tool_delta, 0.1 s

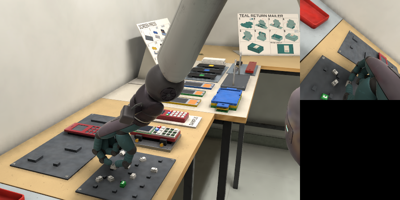R -78 371 639, 0 100 0, -90 0 43, 2, tips 18 34 106, 19 57 109, 7 44 70, -10 41 61, -21 40 55. Base. Camera 385, 0 31 95, 100 -1 0

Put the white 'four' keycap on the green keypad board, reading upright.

R479495477502502469498t500505498i501495498m500500497r500500497l500500498
